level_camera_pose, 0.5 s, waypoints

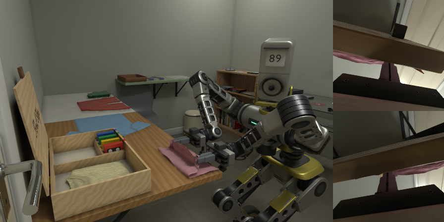R 40 382 868, -89 1 -45, 45 -1 -89, 2. L 119 380 710, -90 1 -44, 44 0 -90, 2. Base. Camera 423, 0 27 96, 100 -1 0
R510595467411501455545499411002 L530595428410501456544500410002 B500500500

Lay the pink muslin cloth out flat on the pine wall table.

R511596468410500455545500410005 L531596427411500455545500411000
